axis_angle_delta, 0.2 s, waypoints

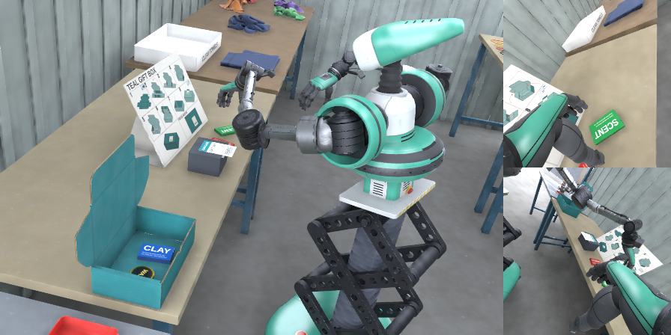R 422 -220 950, 4 17 -98, 26 95 18, 86, tips 15 -4 125, 21 97 126, 4 97 126, -12 98 121, -27 98 106. L 650 -13 907, 1 -1 -100, -97 26 -1, 86, tips 15 4 124, 21 -98 125, 4 -98 125, -13 -98 122, -27 -95 107. Base. Camera -493 1342 1683, 52 -69 -50, -75 -65 12

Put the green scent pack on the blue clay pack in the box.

right position: 0.0 0.1 0.0; rotation: -0.46 -0.87 0.20 0.9; gripper: 8.7; thumb: 0.0 -0.1 0.0; index: 0.0 0.0 0.0; middle: 0.0 0.0 0.0; ring: 0.0 0.0 0.1; little: 0.0 0.1 0.0
left position: 1.2 -1.8 -3.4; rotation: -0.16 -0.71 0.69 0.8; gripper: 8.7; thumb: 0.0 0.1 0.0; index: 0.0 0.0 0.0; ring: 0.0 0.1 0.1; little: -0.1 -0.3 -0.2
base: 0.0 0.0 0.0
